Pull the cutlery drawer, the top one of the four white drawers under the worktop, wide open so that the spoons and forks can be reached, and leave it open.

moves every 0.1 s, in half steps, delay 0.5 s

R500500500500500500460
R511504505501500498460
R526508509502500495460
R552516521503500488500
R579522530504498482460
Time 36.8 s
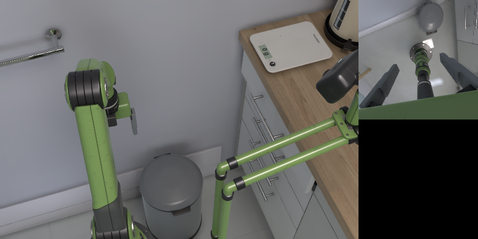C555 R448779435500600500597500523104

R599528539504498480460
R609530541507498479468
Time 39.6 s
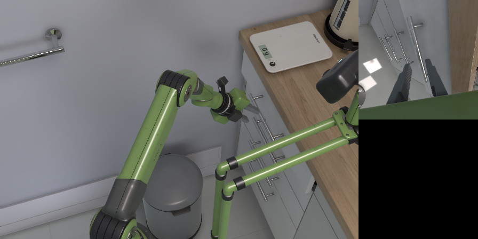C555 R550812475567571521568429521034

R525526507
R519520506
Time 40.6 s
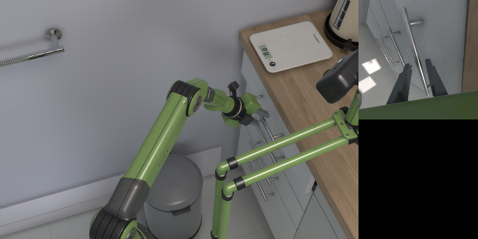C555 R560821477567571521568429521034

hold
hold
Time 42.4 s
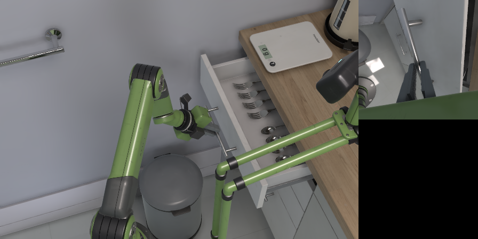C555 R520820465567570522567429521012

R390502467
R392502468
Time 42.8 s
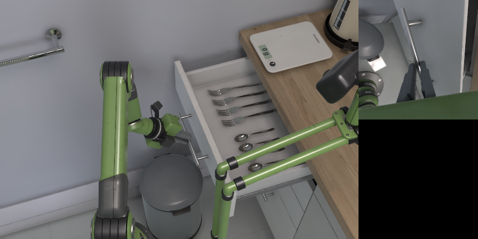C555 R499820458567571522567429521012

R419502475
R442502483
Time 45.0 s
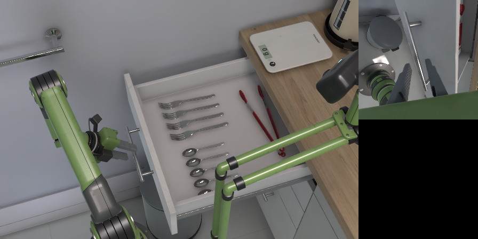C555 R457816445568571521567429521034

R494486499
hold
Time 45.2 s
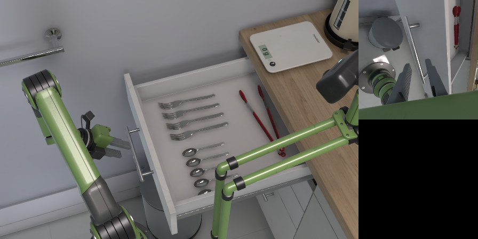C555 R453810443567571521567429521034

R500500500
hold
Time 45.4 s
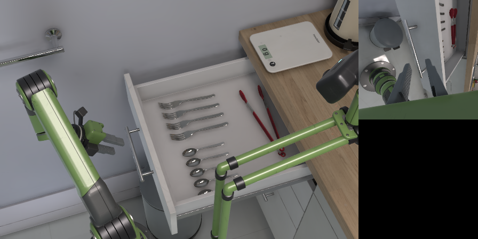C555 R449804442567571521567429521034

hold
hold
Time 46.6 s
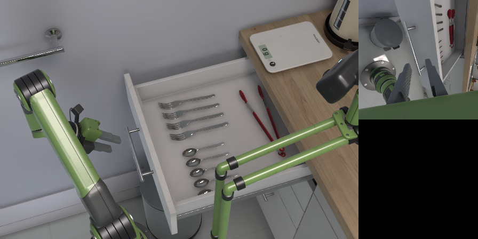C555 R448801442568571521567429521034

hold
hold
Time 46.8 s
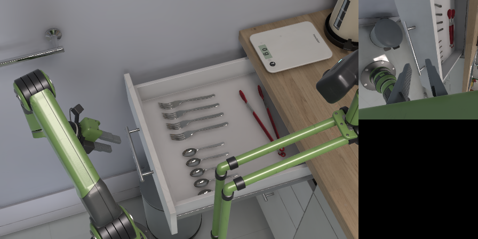C555 R448801442568571521567429521034

hold
hold
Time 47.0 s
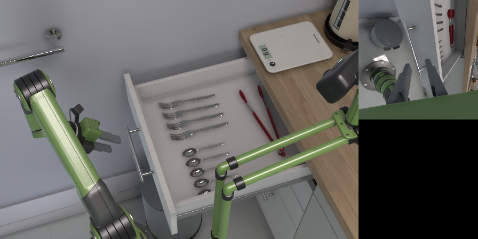C555 R448801442568571521567429521034

hold
hold
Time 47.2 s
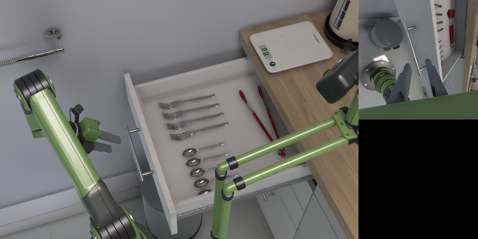C555 R448801442568571521567429521034

done
